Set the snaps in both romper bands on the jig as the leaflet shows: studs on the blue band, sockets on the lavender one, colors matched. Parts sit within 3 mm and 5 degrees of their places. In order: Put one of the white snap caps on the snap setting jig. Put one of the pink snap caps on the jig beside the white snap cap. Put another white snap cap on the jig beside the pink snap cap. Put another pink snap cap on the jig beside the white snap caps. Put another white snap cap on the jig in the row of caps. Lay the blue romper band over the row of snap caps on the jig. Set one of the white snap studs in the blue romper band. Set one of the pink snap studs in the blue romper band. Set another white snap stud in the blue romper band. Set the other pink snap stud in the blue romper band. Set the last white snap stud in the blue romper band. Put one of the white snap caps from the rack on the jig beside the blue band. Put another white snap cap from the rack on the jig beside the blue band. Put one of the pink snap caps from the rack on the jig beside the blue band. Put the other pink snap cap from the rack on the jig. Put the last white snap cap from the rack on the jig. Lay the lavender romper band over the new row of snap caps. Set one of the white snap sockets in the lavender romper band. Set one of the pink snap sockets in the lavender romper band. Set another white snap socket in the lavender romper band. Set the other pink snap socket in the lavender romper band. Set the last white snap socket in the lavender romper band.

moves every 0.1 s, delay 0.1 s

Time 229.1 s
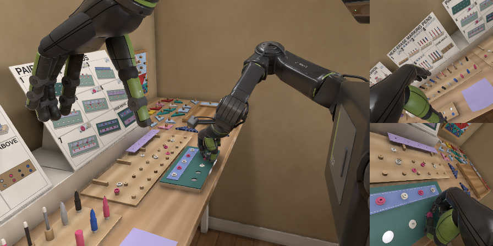C520 R519603455500600501464500593003t518533606i519558608m507544566r490542558l479541553e570528488 L475525335500600500594500466096t515512623i521394624m504394625r487393622l472396602e545493268

hold
Ri500502500
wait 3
R501498500i499501501
R501494500
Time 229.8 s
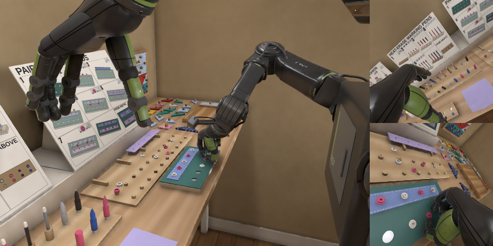C520 R519603455500600500464500593008t518531606i519562608m507544566r490542558l479541553e570528488 L475525335500600500594500466096t515512623i521394624m504394625r487393622l472396602e545493268

R501491500m500500502r500500502l500500501
R501491500m500499505
R501493500i500500499m500500506l501497503
R501496500m500500506r500500502l501498504
